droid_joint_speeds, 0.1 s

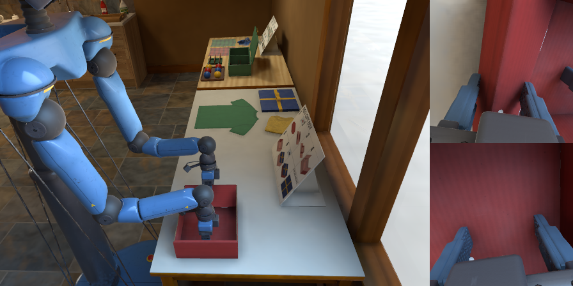R joints -13 6 89 0 -95 13, 467 -126 15, 1 0 -100, 0 -100 0, 80. L joints -15 7 96 14 -98 17, 464 60 62, 0 -25 -97, 0 -97 25, 52. Torso joints 718. Base. Camera 591 -883 974, -8 82 -56, 100 5 -6

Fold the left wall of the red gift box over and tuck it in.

[-0.01, 0.00, 0.00, 0.00, 0.00, 0.01, 0.14, 0.01, 0.00, 0.00, 0.00, 0.00, -0.01, 0.38, 0.000, 0.000, 0.000, 0.00]
